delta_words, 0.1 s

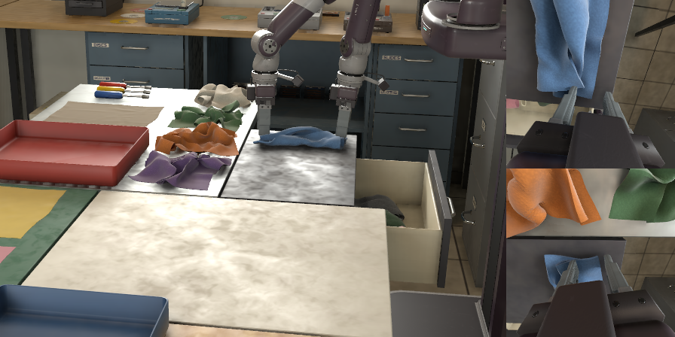R 38 629 2032, -1 100 -3, -6 2 100, 50. L 247 627 2023, -9 100 -1, 20 3 98, 50. Base. Camera 1456, 1 34 94, 100 -2 0

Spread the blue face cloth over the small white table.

R down 6 tipaway 0 L down 6 near 1 tipaway 0 B500500500
